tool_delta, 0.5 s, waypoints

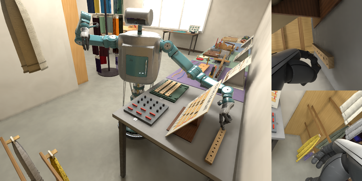R -351 245 1026, 0 100 0, 4 0 -100, 33, tips 15 23 124, 24 71 125, 6 70 125. L 597 568 594, 32 64 -70, 87 11 49, 0, tips 33 -78 95, 29 -110 121, 6 -40 64. Base. Camera 595, 2 50 86, 100 -4 0

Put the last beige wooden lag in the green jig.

R500500499500500500499t500500500 L505501504t501500501i500500500m500501500 B500500500
